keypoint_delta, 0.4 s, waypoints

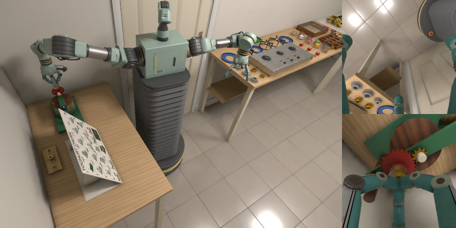R -638 883 1014, -1 100 0, -51 -1 -86, 0, tips 0 -8 133, 7 3 133, -7 3 133. L 488 827 1151, 0 100 -1, -92 0 -40, 142, tips 0 82 147, 71 -41 147, -71 -41 147. Base. Camera 1113, 5 73 68, 100 -7 0

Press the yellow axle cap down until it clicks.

R501516500506500508497500493t500517485i476487476m524487476 L500500500 B500500500
